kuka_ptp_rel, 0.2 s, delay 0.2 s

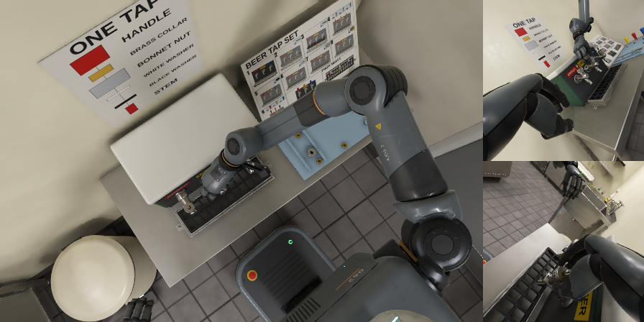R joints 89 44 -127 96 -6 16 76, 467 -3 986, 2 0 -100, -5 100 0, 32, tips 16 22 124, 26 71 125, 6 71 125, -13 40 67. L joints -40 41 9 92 -49 58 68, 330 370 977, 37 -39 -84, -61 59 -53, 22, tips 17 -27 123, 25 -66 124, 6 -66 125, -14 -66 121. Torso joints 844. Base. Camera 316 44 2107, 15 -12 -98, -64 -76 0

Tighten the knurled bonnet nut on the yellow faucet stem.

R: PTP_REL {A1 0.23, A2 -6.97, A3 -0.20, A4 -10.23, A5 -4.42, A6 15.37, A7 -11.04}
R: GRIP(10.4)
R: SET_thumb({thumb_x 0.1, thumb_y -0.5, thumb_z -0.4})
R: SET_index({index_x -0.1, index_y -2.2, index_z 0.0})
R: SET_middle({middle_x 0.0, middle_y -3.0, middle_z 0.0})
L: PTP_REL {A1 0.02, A2 -0.02, A3 0.00, A4 -0.10, A5 0.04, A6 0.08, A7 -0.07}
L: GRIP(22.2)
